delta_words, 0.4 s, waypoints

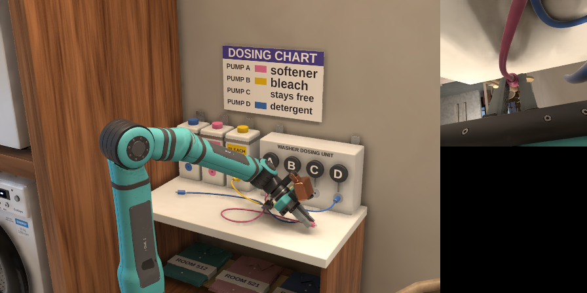R 273 818 1559, 67 64 -37, 49 -1 87, 16. Camera 859, -1 33 94, 100 3 0

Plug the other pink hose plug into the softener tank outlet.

R left 80 up 50 away 80 ccw 19 close 16
